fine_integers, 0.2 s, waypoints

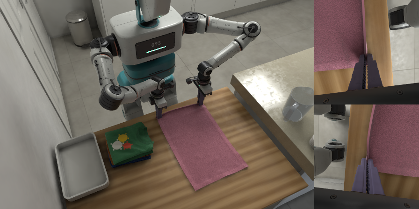R 260 -46 815, 5 0 -100, 100 -5 5, 3. L 281 212 815, 5 -1 -100, -100 5 -5, 5. Base. Camera 1021 -394 1952, -57 26 -78, 43 90 -2
25988,-4551,81504,22461,21455,603,269,28132,21216,81529,-21413,22601,-578,500,0,0,0

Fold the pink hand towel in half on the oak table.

26599,-4651,82305,22502,21429,535,0,28733,21218,82329,-21431,22601,-581,660,1,2,-3
